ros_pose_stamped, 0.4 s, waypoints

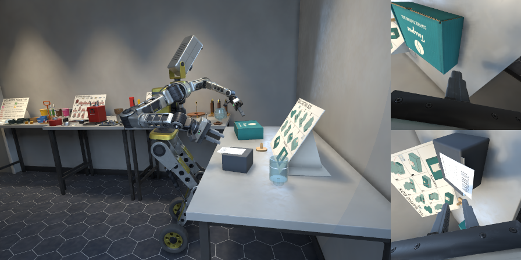R 299 -494 122, 86 17 -48, -50 10 -86, 26. L 484 202 109, 41 -54 -73, 10 83 -56, 0. Base. Camera 294 -1537 418, -10 97 -23, 99 9 -6
right_pose: {position: {x: 0.2988, y: -0.4940, z: 0.1222}, orientation: {x: -0.609, y: 0.609, z: -0.281, w: 0.423}}
right_gripper: {position: 0.0261}
left_pose: {position: {x: 0.4837, y: 0.2015, z: 0.1087}, orientation: {x: -0.014, y: 0.931, z: -0.295, w: 0.216}}
left_gripper: {position: 0.0000}
base: {forward: 0.0000, left: 0.0000, turn_left: 0.000}

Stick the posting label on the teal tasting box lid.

right_pose: {position: {x: 0.2689, y: -0.5385, z: 0.1277}, orientation: {x: -0.576, y: 0.577, z: -0.321, w: 0.483}}
left_pose: {position: {x: 0.4840, y: 0.2015, z: 0.1089}, orientation: {x: -0.014, y: 0.931, z: -0.295, w: 0.216}}
base: {forward: -0.0001, left: 0.0001, turn_left: 0.000}
